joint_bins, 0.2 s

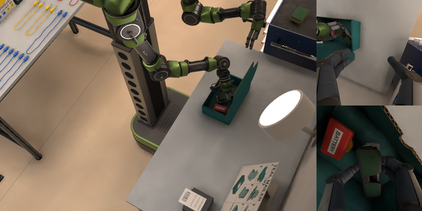R joints -47 7 69 -41 -78 -83, 417 32 42, 0 0 -100, -75 66 0, 32, tips 0 -24 145, 12 24 146, -12 24 146. L joints 14 0 111 -20 -105 -110, 443 302 230, 0 -34 -94, 0 94 -34, 87, tips 0 53 146, 12 -51 146, -12 -52 147. Torso joints 807. Base. Camera 821 -954 1832, -34 37 -86, 85 51 -12

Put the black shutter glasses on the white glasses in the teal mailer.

128 128 129 128 127 128 67 128 120 130 128 135 130 128 135 130 128 128 128 128 128 128 133 128 123 128 128 133 128 128 133 128 128 128 128 128
